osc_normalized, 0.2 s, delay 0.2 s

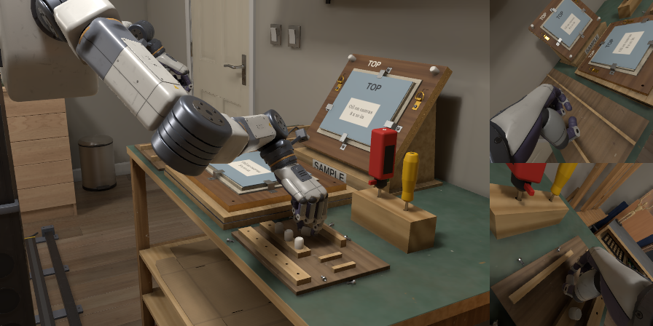R 473 -388 37, 0 -1 -100, 34 -94 0, 8, tips 15 30 125, 15 62 126, 7 44 67, -10 41 60, -22 41 54. L 451 321 203, 0 0 -100, -90 43 0, 5, tips 18 -33 106, 18 -61 108, 6 -43 74, -10 -40 66, -22 -39 60. Base. Camera -100 -1201 493, 44 85 -30, 89 -46 0

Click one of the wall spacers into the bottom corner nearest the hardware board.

[0.047, -0.186, 0.000, 0.000, 0.000, 0.000, 1.00, 0.000, 0.000, 0.000, 0.000, 0.000, 0.000, 0.000, 0.000, 0.000, 0.000, 0.000, 0.000, 0.000, 0.000, 0.000, 0.000, 0.000, 0.000, 0.000, 0.000, 0.000, 0.89, 0.000, 0.000, 0.000, 0.000, 0.000, 0.000, 0.000, 0.000, 0.000, 0.000, 0.000, 0.000, 0.000, 0.000, 0.000, 0.000, 0.000, 0.000]
